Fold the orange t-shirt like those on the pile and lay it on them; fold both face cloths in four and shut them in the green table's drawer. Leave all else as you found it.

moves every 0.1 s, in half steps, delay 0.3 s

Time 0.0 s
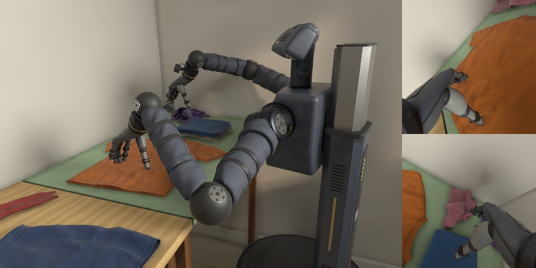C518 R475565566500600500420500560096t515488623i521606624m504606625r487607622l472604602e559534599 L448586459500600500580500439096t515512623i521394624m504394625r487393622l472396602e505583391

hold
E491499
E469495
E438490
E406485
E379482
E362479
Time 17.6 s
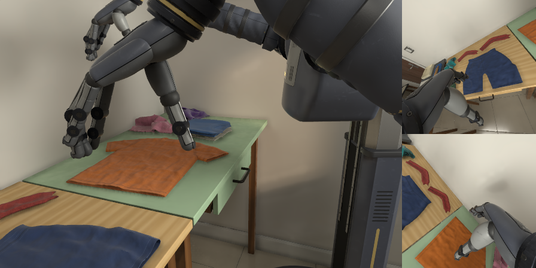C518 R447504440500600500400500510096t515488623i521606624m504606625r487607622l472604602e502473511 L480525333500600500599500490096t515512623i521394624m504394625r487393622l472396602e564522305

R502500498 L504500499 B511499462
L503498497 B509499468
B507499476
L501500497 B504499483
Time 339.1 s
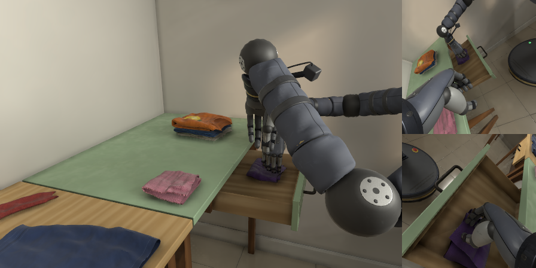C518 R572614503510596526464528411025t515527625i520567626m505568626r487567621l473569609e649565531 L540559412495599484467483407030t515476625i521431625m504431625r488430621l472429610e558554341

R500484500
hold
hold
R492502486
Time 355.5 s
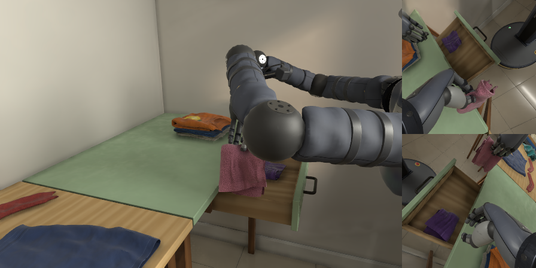C518 R552572512514595528458531415024t515527625i520566626m504567626r487567621l473569609e621547546 L529565429480587454465450421004t515466626i522448626m506446627r488453622l472451610e530532358

hold
hold
hold
hold
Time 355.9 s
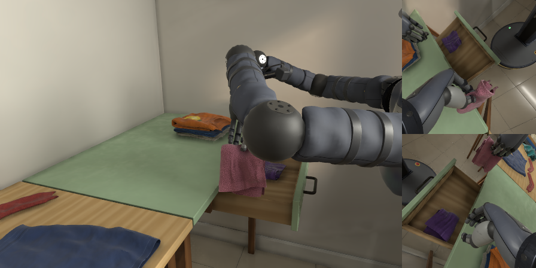C518 R552572512514595528458531415024t515527625i520566626m504567626r487567621l473569609e621547546 L529565429480587454465450421004t515466626i522448626m506446627r488453622l472451610e530532358

hold
hold
hold
hold
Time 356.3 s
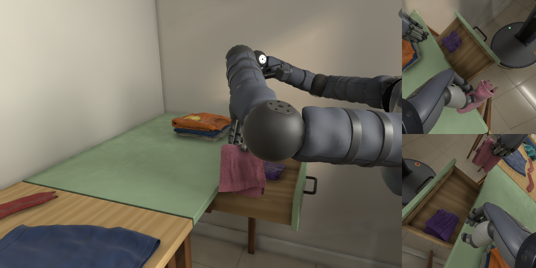C518 R552572512514595528458531415024t515527625i520566626m504567626r487567621l473569609e621547546 L529565429480587454465450421004t515466626i522448626m506446627r488453622l472451610e530532358

R503498503 L506512504
R508498508 L513526505
R510496509 L515532505
R510496509 L513530505
R510496509 L514528507
R510498509 L514530507e499506503
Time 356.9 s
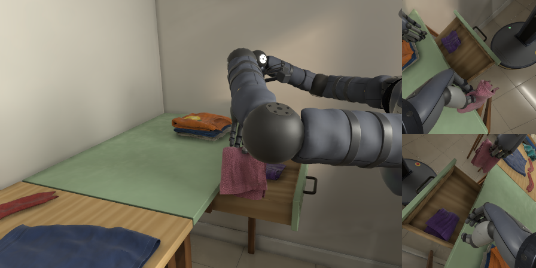C518 R553572513514595528458531415024t515527625i520566626m504567626r487567621l473569609e622547546 L531568430480587454464450421004t515466626i522448626m506446627r488453622l472451610e530533358

R513498510 L509530507
R515496511 L507532506
R515494511 L505532507
R514494512 L505530511
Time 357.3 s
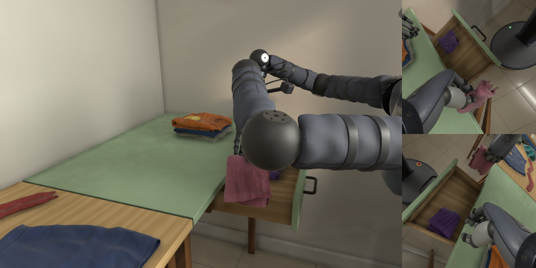C518 R555571515514595528458531415024t515527625i520566626m504567626r487567621l473569609e624546547 L534575431480587454465450421004t515466626i522448626m506446627r488453622l472451610e529536358

R512494512 L511524521
R511496511 L515516531
R510498509 L517512536
R510498509 L516510539
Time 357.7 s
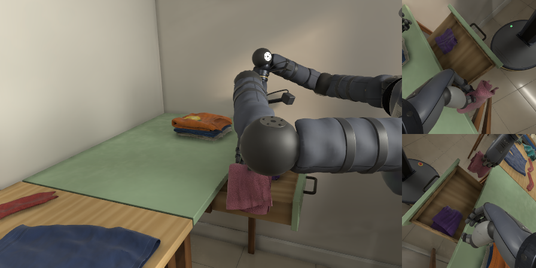C518 R558570517514595528458531415024t515527625i520566626m504567626r487567621l473569609e628546548 L535582433480587454464450421004t515466626i522448626m506446627r488453622l472451610e529539359

R509496507 L516510537
R509496507 L517512536
R510496509 L517516536
R510496509 L517518534499500503500
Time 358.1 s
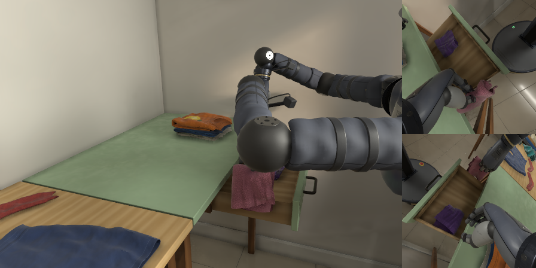C518 R561569520514595528458531415024t515527625i520566626m504567626r487567621l473569609e630546549 L538585440480587454464450421004t515466626i522448626m506446627r488453622l472451610e529541367

R510496509 L515518535497500503500
R510496509 L517516534
R510496509 L517516534498500501500e506502539
R509498507 L516518532498500501500e507500538
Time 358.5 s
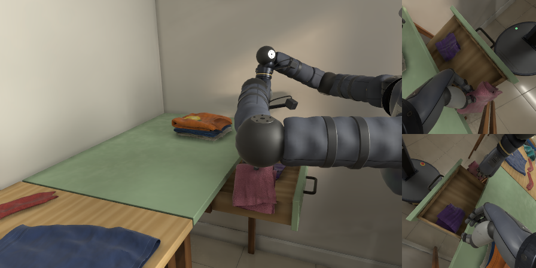C518 R563569521514595528458531415024t515527625i520566626m504567626r487567621l473569609e632546550 L542588448479586454465449421004t515466626i522448626m506446627r488453622l472451610e529542375

L512520529498500501500
L510522524
L509524522498502501500
L511526521
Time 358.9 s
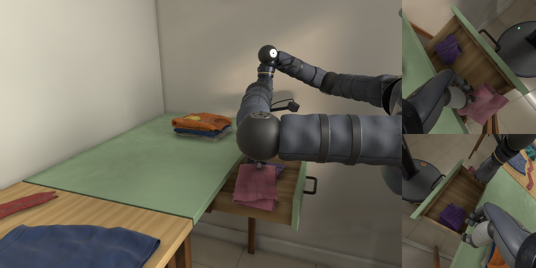C518 R565568523514595528458531415024t515527625i520566626m504567626r487567621l473569609e634545550 L545592456478585452465447422004t515466626i522448626m506446627r488453622l472451610e530543384

R500498500 L511524521
L509524522
L510528524
L513534525498500501500
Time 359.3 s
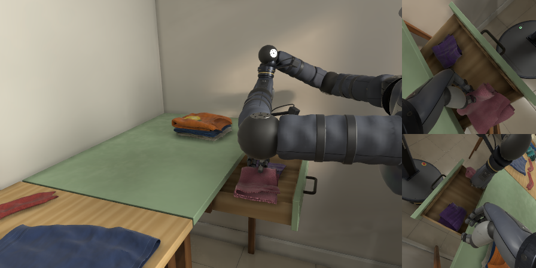C518 R565568523514595528458531415024t515527625i520566626m504567626r487567621l473569609e635545551 L548598461478584451465446423004t515466626i522448626m506446627r488453622l472451610e532545390

L514536527
L511534526
L509532522
L510526518
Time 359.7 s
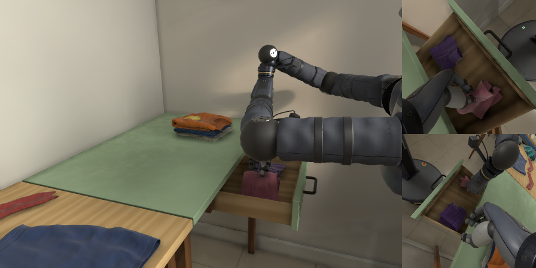C518 R565568523514595528458531415024t515527625i520566626m504567626r487567621l473569609e635545550 L550604466478584450465446424004t515466626i522448626m506446627r488453622l472451610e534549396

L509524516
L506524515
L505528513
R500500500 L504528509e506508508
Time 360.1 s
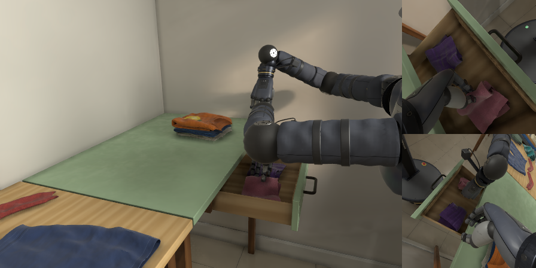C518 R565568523514595528458531415024t515527625i520566626m504567626r487567621l473569609e635545550 L552611471478584450465445424004t515466626i522448626m506446627r488453622l472451610e537552401

L503518503
hold
hold
L500500500
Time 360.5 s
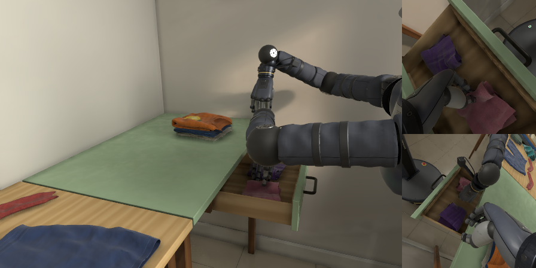C518 R565568523514595528458531415024t515527625i520566626m504567626r487567621l473569609e635546550 L553617474477584450465445424004t515466626i522448626m506446627r488453622l472451610e538555404

hold
L501506502
L501510502
L500508500
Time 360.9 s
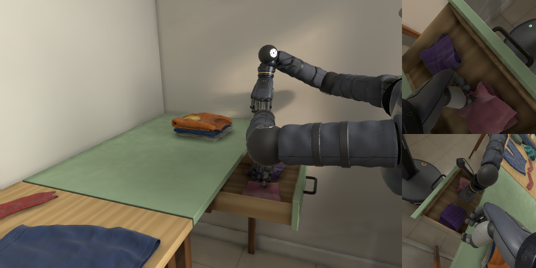C518 R565568523514595528458531415024t515527625i520566626m504567626r487567621l473569609e634546550 L554618474477584450465445424004t515466626i522448626m506446627r488453622l472451610e538555404

hold
hold
hold
Lt505454476i497525488m499513493r500498500l499499500
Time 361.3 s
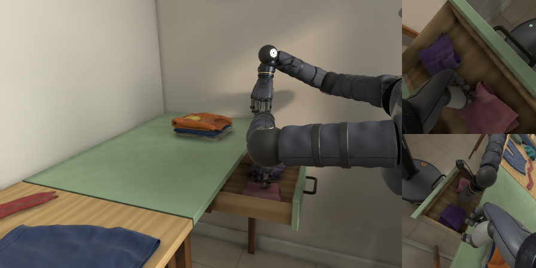C518 R565568523514595528458531415024t515527625i520566626m504567626r487567621l473569609e634546550 L554619475477584450465445424004t515466626i522448626m506446627r488453622l472451610e539556404

Lt502474489i498510495m498503496r499492500l498492501
Lt500498497i500490500m498490499r499483500l498485501
Lt500508499i500485500m499487499r500485500l500483500
Lt501510499i500483500m500488499r501492499l501490499
Lt501511499i500490498r501493500l501495499
Lt501504500i500498499m500498500l501496499
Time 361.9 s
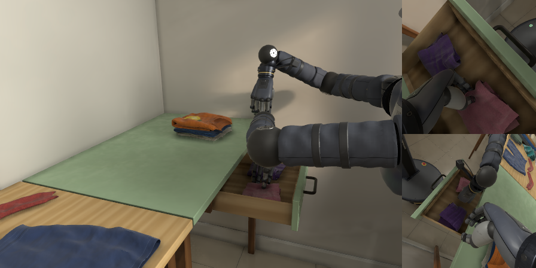C518 R565568523514595528458531415024t515527625i520566626m504567626r487567621l473569609e634546550 L554619475477584450465445424010t514465625i521441627m504440626r487442622l471440611e539556404

Li500502499m500501500
Lt500498500
Lt500498500
Li500501500
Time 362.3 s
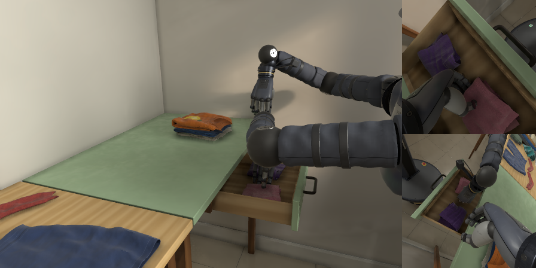C518 R565568523514595528458531415024t515527625i520566626m504567626r487567621l473569609e634546550 L554619475477584450465445424030t515475624i521430625m504431625r488433622l472431609e539556404

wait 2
L506496508
L510492518
L509490522
L509488520
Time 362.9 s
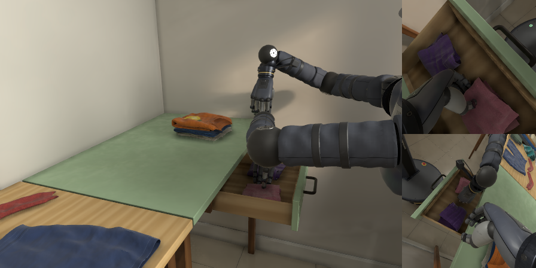C518 R565568523514595528458531415024t515527625i520566626m504567626r487567621l473569609e634546550 L554619475477584450465445424026t515473624i521433625m504432625r488432622l473430609e539556404

L507482512502500499500
L507474506504500498500
L503470503
L503470503504500498500
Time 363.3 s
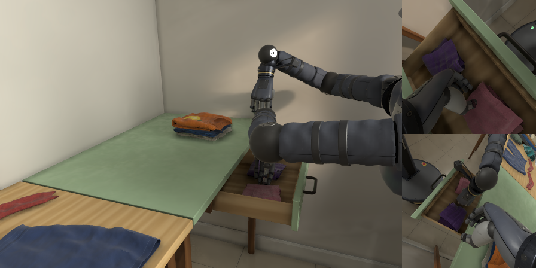C518 R565568524514595528458531415024t515527625i520566626m504567626r487567621l473569609e634546550 L556617479477584450465445424026t515473624i521433625m504432625r488432622l473430609e541555408

L504470505
L504470505504500498500
L506470504
L505472502502500499500
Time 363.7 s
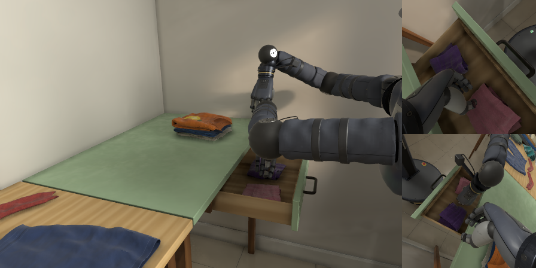C518 R565568523514595528458531415024t515527625i520566626m504567626r487567621l473569609e634546550 L557610480478585453465448422026t515473624i521433625m504432625r488432622l473430609e540553408

L503482503
hold
hold
hold
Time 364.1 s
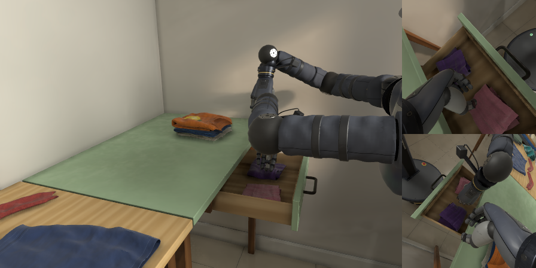C518 R565568523514595528458531415024t515527625i520566626m504567626r487567621l473569609e634546550 L558604481479586454464450421026t515473624i521433625m504432625r488432622l473430609e540550408

L500480494507492497500t500496500i500504500m500505500r500505500l500505500
L500462489516484496500e478484459
L496454486519482494500t500496500i500504500m500505500r500506500l500505500e476484454
L498454486517482493500t500496500i500504500m500505500r500506500l500505500e479490455
L499456487517482493500i500504500m500505500r500505500l500505500e481490456
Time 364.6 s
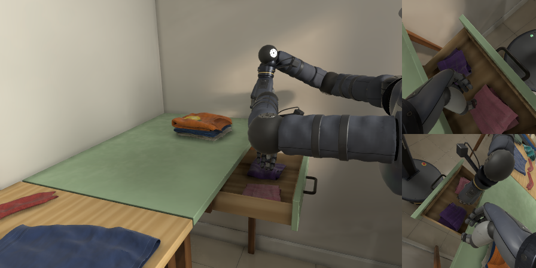C518 R565568524514595528458531415024t515527625i520566626m504567626r487567621l473569609e634546550 L558602481481587456466452419025t515473624i521433625m504433625r488433622l473431609e539550407

L498458490517480495500t499496500i500504500m500505500r500506500l500505500
L500468489518478497500t499496500i500504500m500505500r500506500l500505500
L502482490520476500500t500496500i500504500m500505500r500506500l500505500
L501486493520476502500t500496500i500505500m500505500r500505500l500505500
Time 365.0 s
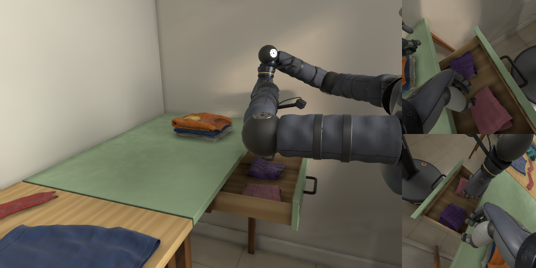C518 R565568523514595528458531415024t515527625i520566626m504567626r487567621l473569609e635545551 L558593479490594466476465410013t516468624i521439625m504440625r488441622l473438609e534546397

L502488495520476500500t500496500i500505500m500505500l500505500
L504488494518476501500t500496500i500505500
L503488492518476501500t500496500i500504500
L503488492520476502500t500497499i500502499m500502499
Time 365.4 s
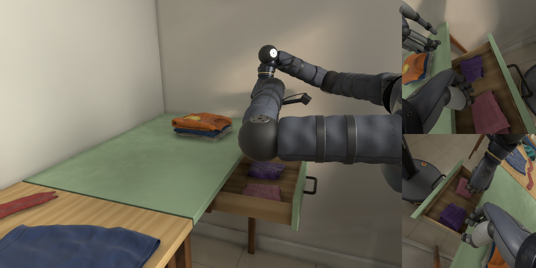C518 R565568523514595528458531415024t515527625i520566626m504567626r487567621l473569609e635545551 L558588477496598480492479402003t515463624i521444625m504446625r488447622l473444609e532546389

L503488492520476502500t502483493i499509496m500505497
L504488494520476500500t504470484i498517492m501508495e495504478
L504488494520476500500t505467482i498519491m501509495
L502488495520474500500t504477489i498515494m501506497
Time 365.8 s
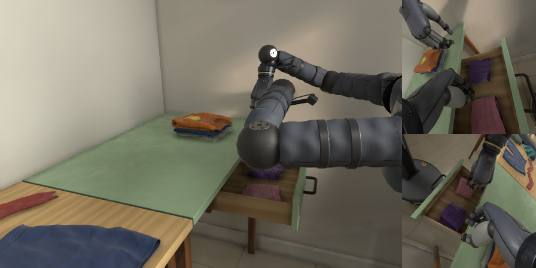C518 R565568523514595528458531415024t515527625i520566626m504567626r487567621l473569609e635544551 L559585476497600494511494401000t515460624i521448626m504450625r488449622l473447609e530548382

L502486495518476501500t502489495i496508497m500503499
L502494495512486502500t501498499i497504499m500501500
L501498497t499505501i497500500m500499501
hold
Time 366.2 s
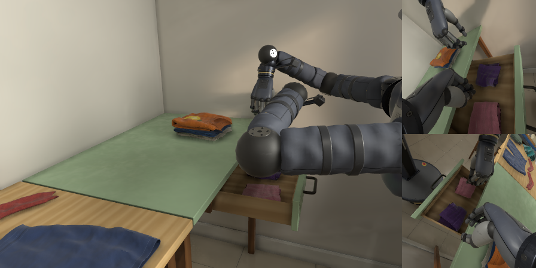C518 R565568523514595528458531415024t515527625i520566626m504567626r487567621l473569609e634546550 L559582476496600509529509405000t515451621i524449625m504452624r488449622l473447609e529549378

Lt500503500i500502499
Lt500502500 B499500500
Lt500502500i500501499 B492500500
Li500501500m499499500 B478500500
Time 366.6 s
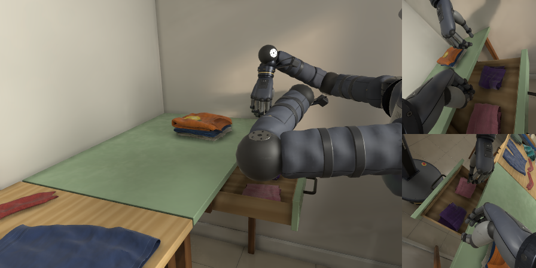C518 R565568523514595528458531415024t515527625i520566626m504567626r487567621l473569609e634546550 L560581475495599514535514408000t514455622i522448626m504451625r488449622l473447609e529550377

B463500500
B452500501
L507496497 B446500501
B444500501
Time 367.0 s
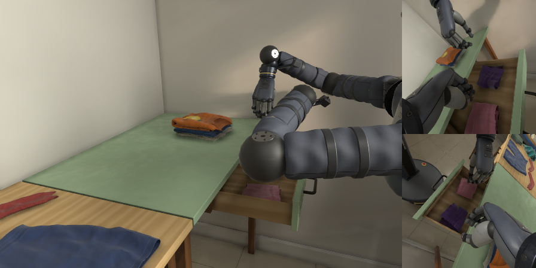C518 R568568522514595528458531415024t515527625i520566626m504567626r487567621l473569609e638546549 L563582474496599513535514407000t514455621i523448626m504451625r488449622l473447609e533550375

B447500500
B454500500
B466500500
Lm501500500 B481500500
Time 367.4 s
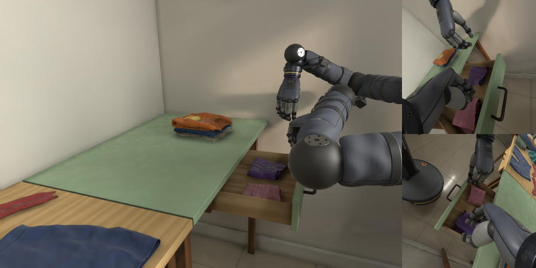C518 R590568513514595528458531415024t515527625i520566626m504567626r487567621l473569609e659546540 L585581464495599513535514408000t514456622i523448626m503451625r488449622l473447609e554550366

hold
hold
hold
hold
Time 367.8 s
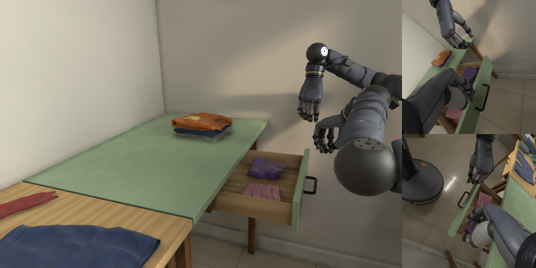C518 R605567506513595528458531415024t515527625i520566626m504567626r487567621l473569609e673546534 L600581458494599514535515408000t514456622i523448626m503450625r488449622l473447609e569550360

Li499501499
hold
hold
L503512501506490504500
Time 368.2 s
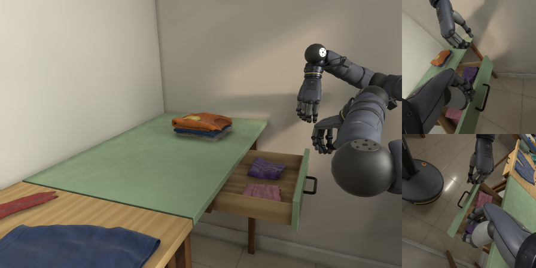C518 R603568507514595528458531415024t515527625i520566626m504567626r487567621l473569609e673546534 L599581459495599513535514408000t514456622i523448626m504450625r488449622l473447609e568550360

L507522501513480510500
L510526502516476513500
L508526503516474513500
L508526503514474512500
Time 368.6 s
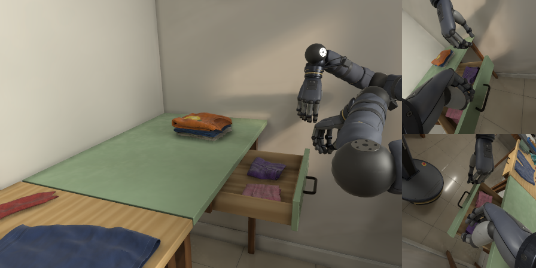C518 R603568507514595528458531415024t515527625i520566626m504567626r487567621l473569609e673546534 L599582459493599515538516409000t514456622i522448625m504450625r488449622l473447609e569551361

L509526505514476512500m500501500
L509526505515476511500
L508526503515476511500
L508526503514476513500e519528540
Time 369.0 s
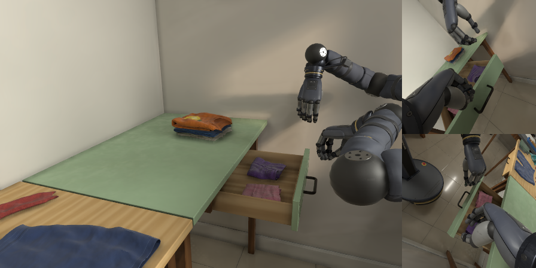C518 R604568507514595528458531415024t515527625i520566626m504567626r487567621l473569609e673546534 L600588460481595524552530420000t514456622i522448625m504450625r488449622l473447609e570558366

L507526506514474513500e520526543
L507526506515474511500
L509530505514476512500
L509538505512478512500
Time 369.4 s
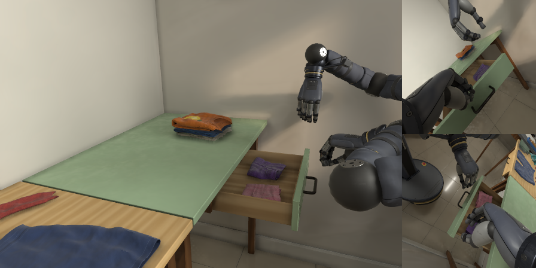C518 R604568507514595528458531415024t515527625i520566626m504567626r487567621l473569609e673546534 L601594461468590530562544435000t514457622i522448625m504451625r488449622l473447609e574565374

L508546508510480513500
L506550510508482514500
L506550510505482513500e540552522
L506550510507482512500e545558518
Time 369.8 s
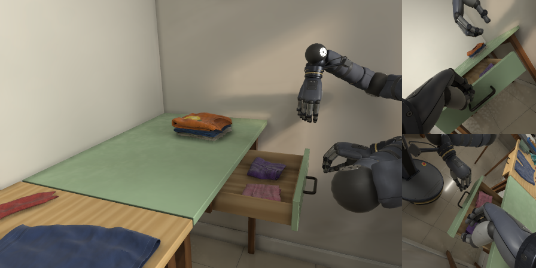C518 R604568507514595528458531415024t515527625i520566626m504567626r487567621l473569609e673546534 L602600462454583532568556453000t514457622i522448625m504451625r488449622l473447609e580573382

L506550510507484512500e551572502
L499548507504490509500e545572483
L493546503i500502500e529552475
L492528501t501500501e513524484
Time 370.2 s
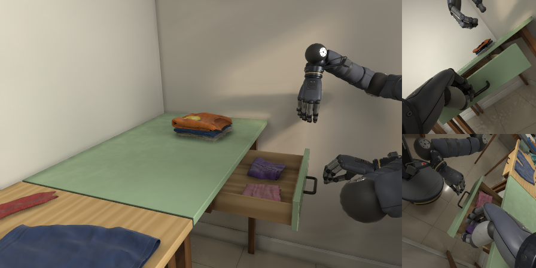C518 R604568507514595528458531415024t515527625i520566626m504567626r487567621l473569609e673546534 L603611464442576529568565466000t514457622i522448625m504451625r488449622l473447609e589584388

hold
hold
hold
L493500503
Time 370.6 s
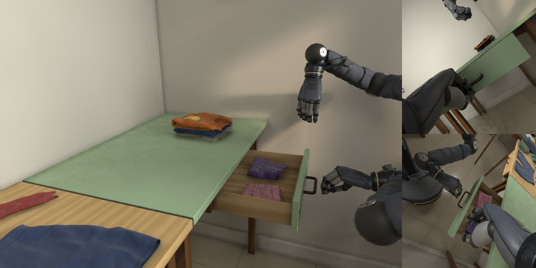C518 R604568507514595528458531415024t515527625i520566626m504567626r487567621l473569609e673546534 L602620466437573528567568470000t514457622i522448626m504451625r488449622l473447609e596595384

L483500507e501508491
L480500509e503512488
L480500509e503512488
L474500511m500499500e503512486
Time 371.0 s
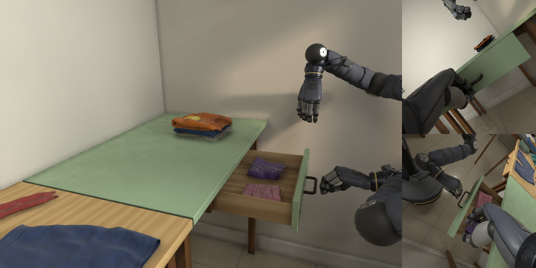C518 R604568507514595528458531415024t515527625i520566626m504567626r487567621l473569609e673546534 L601620466438573528566568470000t514457623i522448626m504451625r488449622l473447609e595595384

L463502516e502512484
L456502519e497504488
L454502519e491494493
L456502519e488488497
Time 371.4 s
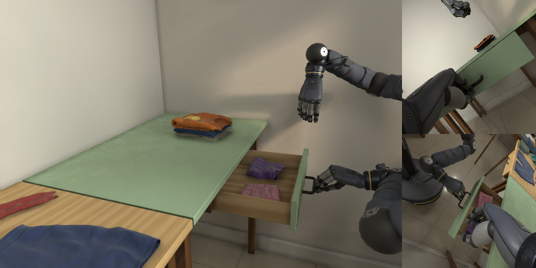C518 R604567506513595528458531415024t515527625i520566626m504567626r487567621l473569609e673546534 L597619468438573528566568470000t515458623i522448626m504455623r488449622l473447609e596598382

L456502519t500499499m499495502
L456502519i499502499
L456502519
L455502517
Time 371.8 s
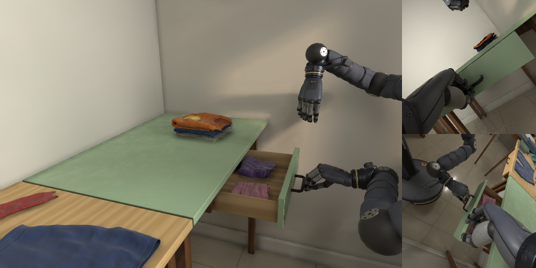C518 R604567507514595528458531415024t515527625i520566626m504567626r487567621l473569609e673546534 L589619471437573528566568470000t515458623i522448626m504455623r488449622l473447609e596597380

L453502518
L453502518e486484504
L455502517e486484504
L455502517e491486504
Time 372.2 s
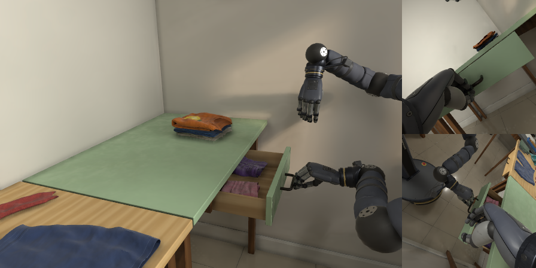C518 R604568507514595528458531415024t515527625i520566626m504567626r487567621l473569609e673546534 L581619475438573528566568470000t515459623i522449625m504455623r488449622l473447609e594596380

L455502517e493488503
L455502517m499494503e492488506
L455502517
L453502518
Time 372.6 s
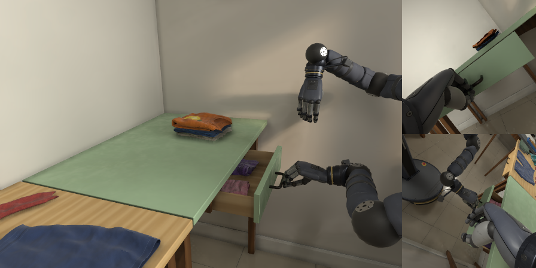C518 R604567507514595528458531415024t515527625i520566626m504567626r487567621l473569609e673546534 L573619478437573528566568470000t515459623i522449625m504455623r488449622l473447609e592593381

L453502518t501499499
L455502517
L455502517
L455502517
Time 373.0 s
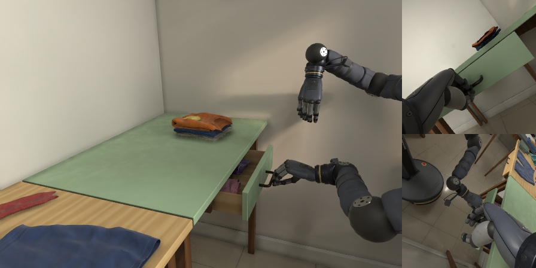C518 R604568507514595528458531415024t515527625i520566626m504567626r487567621l473569609e673546534 L565619482437573528566568470000t515459623i522449625m504455623r488449622l473447609e591591383

L455502517e494482511
L455502517t501499500
L457502516
L470502511
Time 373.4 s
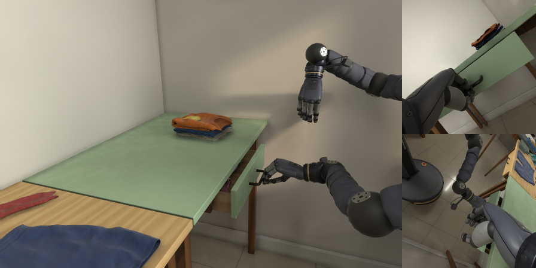C518 R604568507514595528458531415024t515527625i520566626m504567626r487567621l473569609e673546534 L557619485437573528566568470000t515459622i521449625m504455623r488449622l473447609e591590385

hold
hold
hold
L488504503
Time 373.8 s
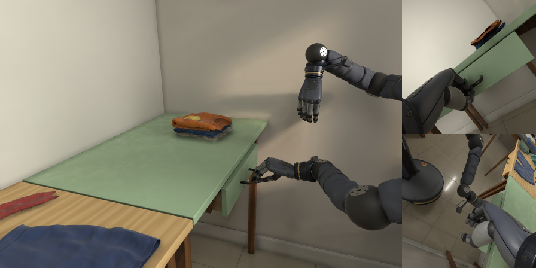C518 R604568507514595528458531415024t515527625i520566626m504567626r487567621l473569609e673546534 L551619488437573528566568470000t515459622i521449625m504455623r488449622l473447609e590587387

L483504505
L479502507
L479502507
L479504507
L479504507
